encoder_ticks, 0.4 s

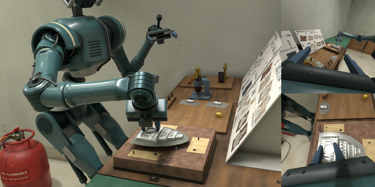R joints 55 58 -46 73 -73 101 -92, 469 -345 87, -16 59 -79, 97 26 0, 33. L joints -2 31 39 137 -69 76 -37, 338 229 278, 49 -87 -7, -87 -48 -12, 110. Torso joints 317. Base. Camera 757 -1074 448, -38 87 -31, 93 37 -7
2678,2708,1520,2876,1219,3192,998,33,2022,2402,2487,3609,1260,2918,1630,110,317,0,0,2048

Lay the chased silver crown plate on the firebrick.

2660,2706,1517,2875,1215,3174,986,0,2021,2402,2488,3609,1261,2918,1630,110,317,0,0,2048
